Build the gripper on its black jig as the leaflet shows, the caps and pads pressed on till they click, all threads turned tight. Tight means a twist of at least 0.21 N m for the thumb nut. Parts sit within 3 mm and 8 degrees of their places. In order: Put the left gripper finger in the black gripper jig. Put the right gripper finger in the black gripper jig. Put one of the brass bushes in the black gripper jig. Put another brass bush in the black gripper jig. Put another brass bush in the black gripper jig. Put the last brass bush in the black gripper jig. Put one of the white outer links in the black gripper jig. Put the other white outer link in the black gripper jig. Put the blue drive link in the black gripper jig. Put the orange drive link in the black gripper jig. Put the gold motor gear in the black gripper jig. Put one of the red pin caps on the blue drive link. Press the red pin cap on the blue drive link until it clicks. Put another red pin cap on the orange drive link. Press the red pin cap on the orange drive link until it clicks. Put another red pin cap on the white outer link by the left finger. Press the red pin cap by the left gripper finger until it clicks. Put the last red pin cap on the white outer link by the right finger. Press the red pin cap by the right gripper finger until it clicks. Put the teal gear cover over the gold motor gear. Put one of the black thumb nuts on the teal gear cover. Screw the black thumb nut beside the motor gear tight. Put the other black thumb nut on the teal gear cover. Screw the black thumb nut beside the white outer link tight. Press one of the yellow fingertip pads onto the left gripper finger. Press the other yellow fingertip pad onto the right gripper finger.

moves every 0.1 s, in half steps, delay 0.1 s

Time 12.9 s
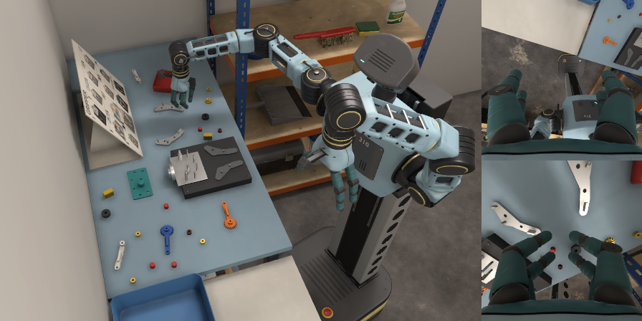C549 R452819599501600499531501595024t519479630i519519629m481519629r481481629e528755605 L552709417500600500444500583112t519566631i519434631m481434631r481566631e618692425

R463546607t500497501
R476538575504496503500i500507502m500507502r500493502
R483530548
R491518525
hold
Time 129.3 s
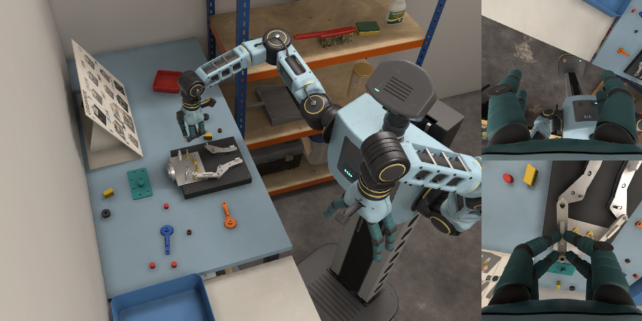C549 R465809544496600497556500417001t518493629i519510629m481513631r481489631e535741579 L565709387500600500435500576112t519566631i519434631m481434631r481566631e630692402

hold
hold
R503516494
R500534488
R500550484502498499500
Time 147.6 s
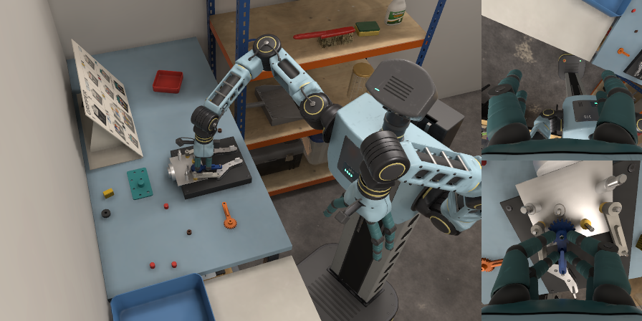C549 R475826524493600499494500600014t518484629i519515629m481512630r481489630e529745577 L565709387500600500435500576112t519566631i519434631m481434631r481566631e630692402

R503492501502500499500t500498501i500503501
R504478495502496499500
R507460492500490500500t500501500i500501500m500503500r500495500
R518448474500470500500t500500501i500500501m500504501r500494501
R531444449500442500500m500504501
R541454425500416500500i500500501m500503501r500497501
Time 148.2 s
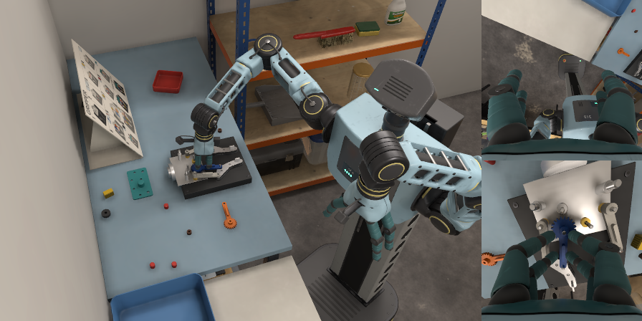C549 R476820522494600499485500599018t518483631i519517631m481515630r481485631e530744577 L565709387500600500435500576112t519566631i519434631m481434631r481566631e630692402

R547468412500402500500t500499500i500501500r500498500
R550480408498394501500
R551490406498392501500
R553498406498392501500
R553506406498392501500
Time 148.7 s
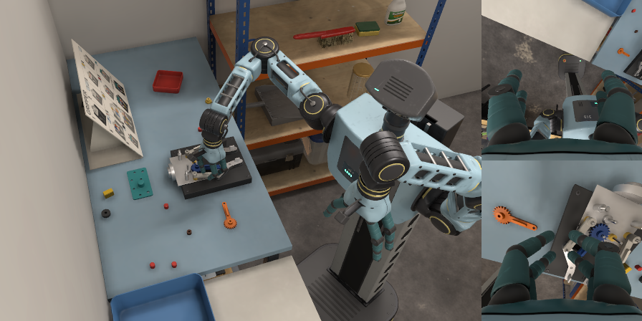C549 R485815505495600495426500567020t518482631i519518631m481517631r481482631e523748573 L565709387500600500435500576112t519566631i519434631m481434631r481566631e630692402

R552514405497392499500
R552524405497392499500
R549536411497400499500
R543548421497410499500
R535552439497430499500
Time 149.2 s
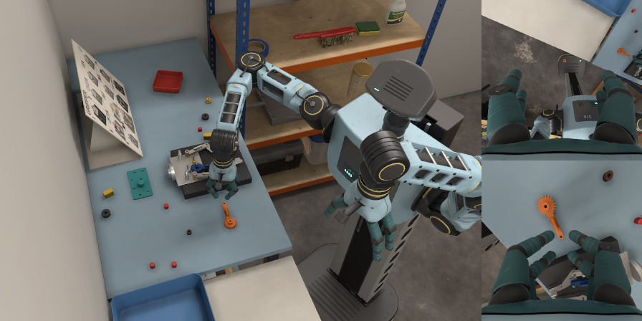C549 R495820486500600492400500500020t518482631i519518631m481517631r481482631e513758563 L565709387500600500435500576112t519566631i519434631m481434631r481566631e630692402

R524548461498454501500
R516536480500476500500
R509520491
R504508495500496500500
hold
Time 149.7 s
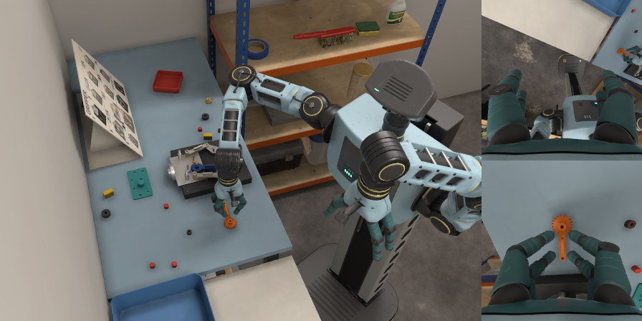C549 R499827479503600492404501473020t518482631i519518631m481517631r481482631e510763559 L565709387500600500435500576112t519566631i519434631m481434631r481566631e630692402

hold
hold
R503504501498500501500
R503510501
R503520501
R502530499
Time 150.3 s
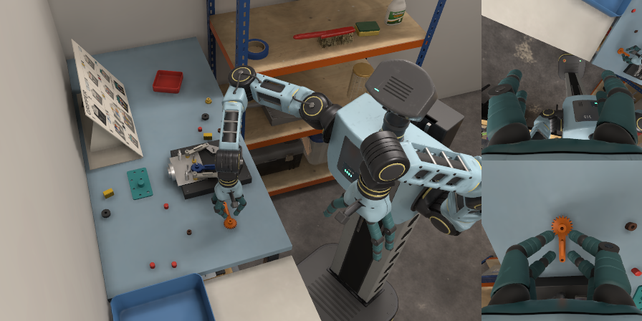C549 R499829479503600492404500473020t518482631i519518631m481517631r481482631e510763559 L565709387500600500435500576112t519566631i519434631m481434631r481566631e630692402

R501538497498498501500
R501540497
R502536499
R503528501
R503518501e497502495
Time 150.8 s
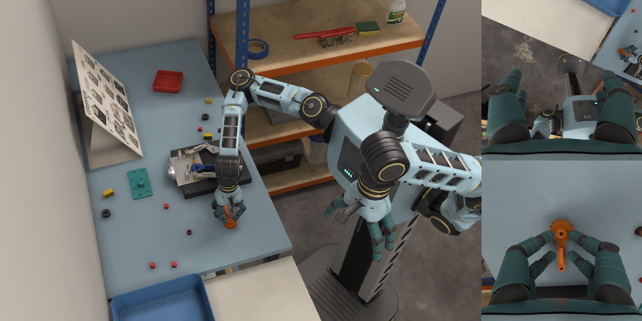C549 R499836479503600491404500472020t518482631i519518631m481517631r481482631e510765558 L565709387500600500435500576112t519566631i519434631m481434631r481566631e630692402

R503512501e497500495
Re497500495
hold
Ri500499500
Rt500504500i500496500m500495500r500504500
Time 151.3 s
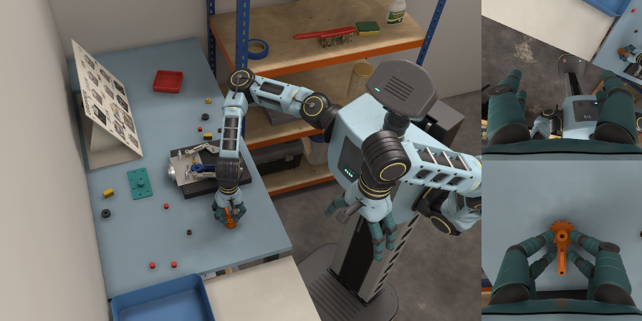C549 R499837479503600491404500472020t518482631i519518631m481517631r481482631e509765558 L565709387500600500435500576112t519566631i519434631m481434631r481566631e630692402

hold
Rm500495500r500504500
Rt500504500i500496500m500495500r500504500
Rt500499500i500501500m500495500r500504500
Rm500500499r500504500
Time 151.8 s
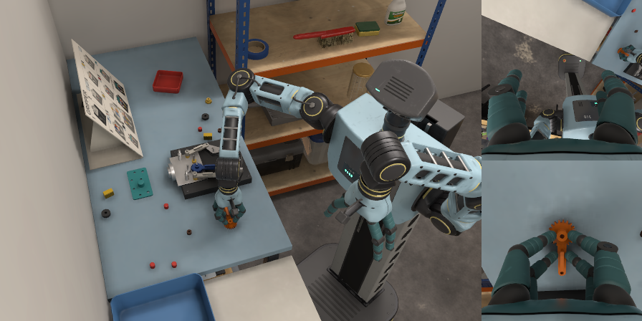C549 R499837479503600491404500472014t518485631i519516631m481512632r481487631e509765558 L565709387500600500435500576112t519566631i519434631m481434631r481566631e630692402

Rm500500499r500504500
Rt500502500i500497500m500494498r500503499
Rt500505499i500492498m500489497r500507497
hold
Rm500491497
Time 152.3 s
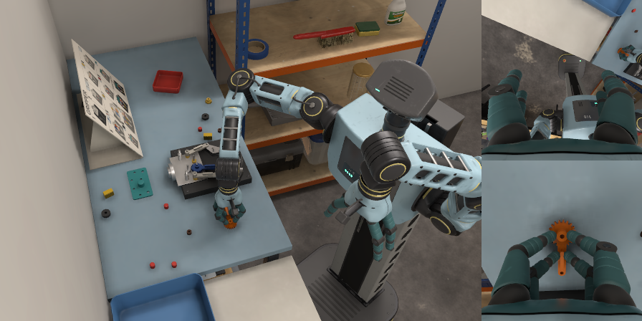C549 R499838479502600491404500472011t518486630i519514630m481509631r481490630e509765558 L565709387500600500435500576112t519566631i519434631m481434631r481566631e630692402

Ri500492497m500491496r500508496
Rt500505498i500491497m500490496r500509496
Rt500506498i500490496m500489495r500510496
Rt500507497i500489495r500511495
Rt500508497i500488495m500489495r500512495
Ri500486495m500488495r500511495
Rt500509497i500485494m500487494r500512495
R501504502500500500500t500510496i500484493m500485493r500514493
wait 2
R501498502
R502490503
R501474511500506500500
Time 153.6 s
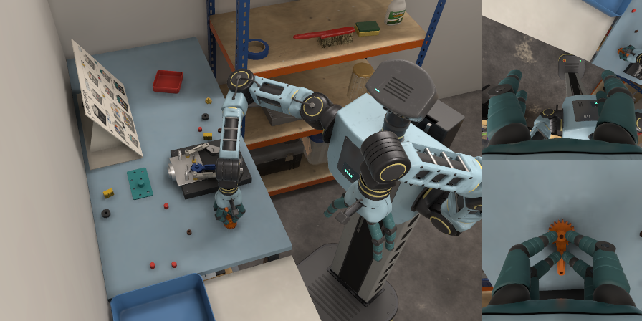C549 R499837479502600492404500472010t518487630i519513630m481507630r481491630e509765557 L565709386500600500435500576112t519566631i519434631m481434631r481566631e630692402

R506454527500514500500
R507442567500534500500
R508436610500554500500
R502438643500574500500
R493444660499584498500
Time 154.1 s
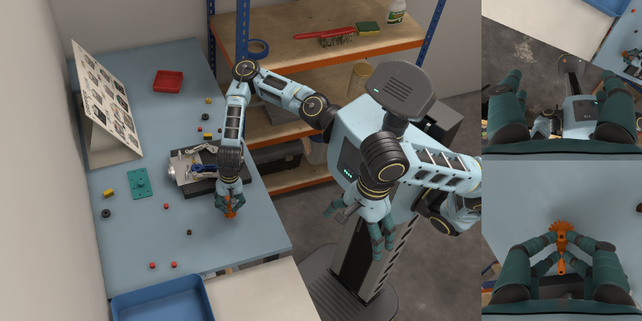C549 R499828490500600491400499491010t518487630i519513630m481508630r481491630e519753570 L565709387500600500435500576112t519566631i519434631m481434631r481566631e630692402

R470450661501592497500i500483492m500483491r500516492e624406571
R444454655501596497500e611430552
R417460642502596499500e577460531
R397468628502594499500e541482516
R393478608502584499500
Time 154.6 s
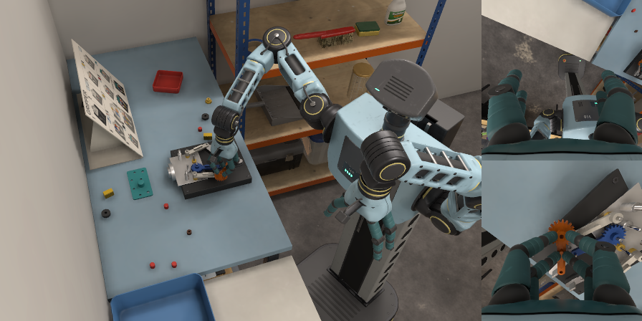C549 R489819521496600492414500552009t518487630i519513630m481508630r481491630e539739580 L565709387500600500435500576112t519566631i519434631m481434631r481566631e630692402

R398486589501572502500
R420496563501552502500
R445504542501536502500
R470506521
hold
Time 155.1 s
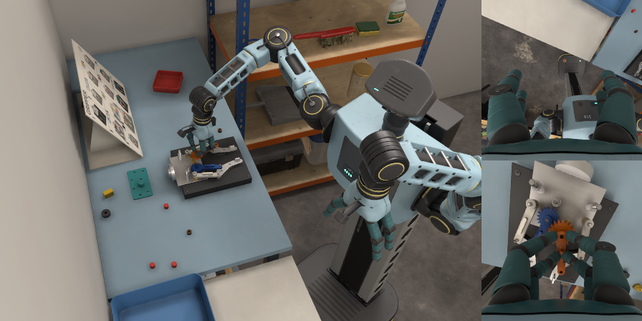C549 R472818536494600494443501582009t518487630i519513630m481508630r481491630e536740579 L565709387500600500435500576112t519566631i519434631m481434631r481566631e630692402

hold
hold
R503498501501500502500
hold
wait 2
R503502498503500498500
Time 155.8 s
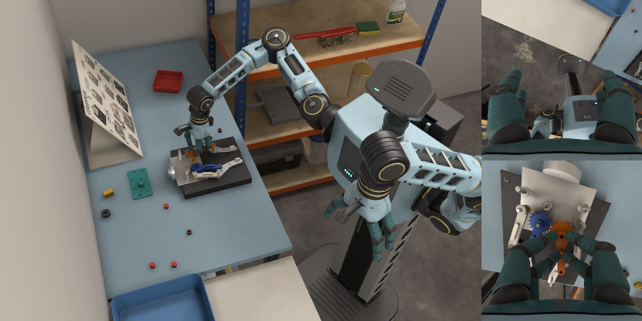C549 R470818536493600495445500583009t518487630i519513630m481508630r481491630e536740579 L565709387500600500435500576112t519566631i519434631m481434631r481566631e630692402

R501504497504500495500
R501508497
R502510499
R502512499
R503512501
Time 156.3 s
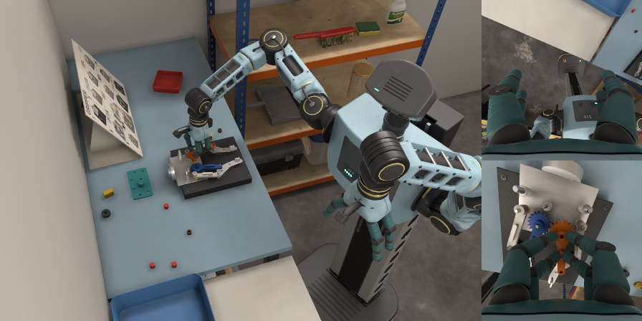C549 R470820536495600497444500583009t518487630i519513630m481508630r481491630e534741579 L565709387500600500435500576112t519566631i519434631m481434631r481566631e630692402

R503514501
R503514501
R502514499
R502514499
R503514501
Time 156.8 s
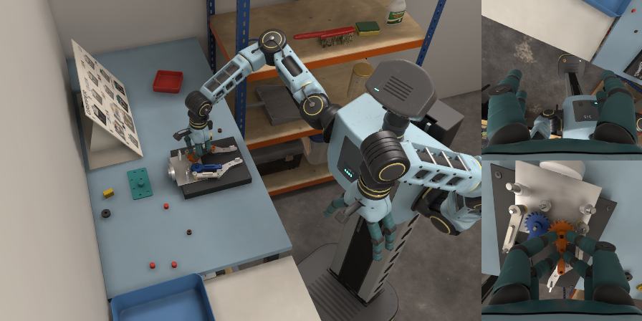C549 R470823536495600497444500583009t518487630i519513630m481508630r481491630e533742578 L565709387500600500435500576112t519566631i519434631m481434631r481566631e630692402

R503514501
R503512501
R502512499r500515493
hold
R503504501
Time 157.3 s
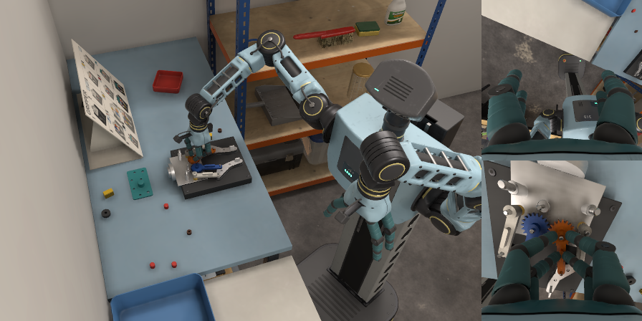C549 R470826536495600497444500583009t518487630i519513630m481508630r481491630e532742578 L565709387500600500435500576112t519566631i519434631m481434631r481566631e630692402

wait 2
Rt500508497i500487494m500487494r500512495
Rt500503499i500496498m500496498r500504498
Rt500499500i500501500m500501500r500499500
Rt500497500i500503500m500503500r500497500
Rt500497500m500503500r500497500
Ri500502500
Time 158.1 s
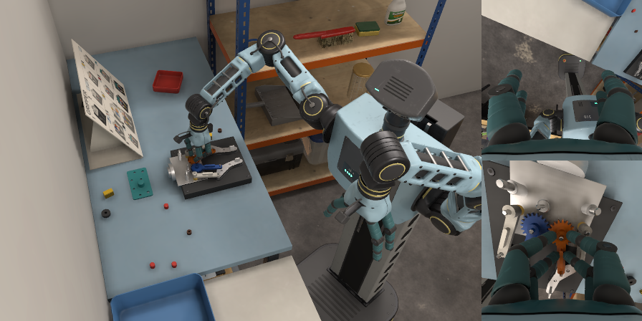C549 R470826536495600497444500583014t518485630i519515630m481510630r481488630e532742578 L565709387500600500435500576112t519566631i519434631m481434631r481566631e630692402

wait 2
R503494498i500502501
R503486501t500498501i500503501
R502470508499508498500
R503456517499522498500t500500501i500501500m500506500r500496500
R503452539501550497500
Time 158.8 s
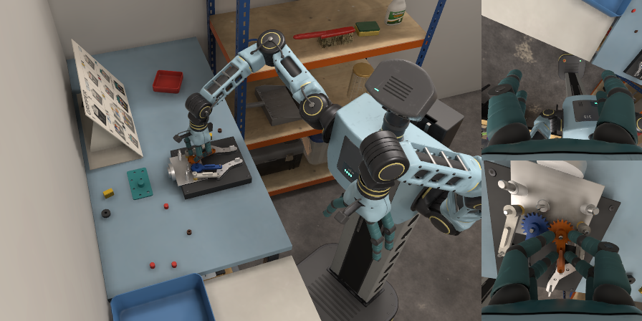C549 R470824537495600497446500584019t518482630i519517630m481512630r481487630e533741578 L565709387500600500435500576112t519566631i519434631m481434631r481566631e630692402

R503456560502576495500t501500500i500501500r500496500e529486511
R504468578501596493500i500501501m500503501r500497501e525488509
R502476586501604493500t500498500e525490509
R500482587501606493500
R501486589501608493500m500501500
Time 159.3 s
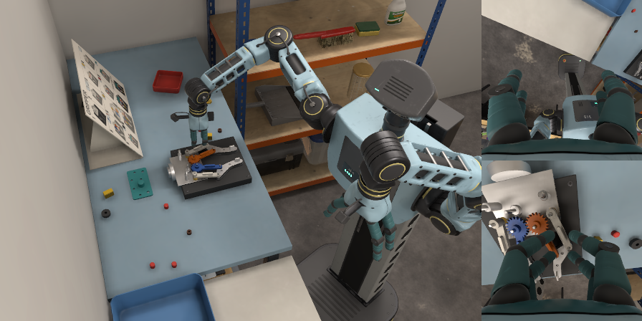C549 R470817550498600499499501600020t519482631i519518631m481518631r481482631e539738580 L565709387500600500435500576112t519566631i519434631m481434631r481566631e630692402

R503490588498608492500
R503492588499608494500i500501500r500499500
R503494588497608495500
R503496588497608495500
R504498589495608496500e508498502
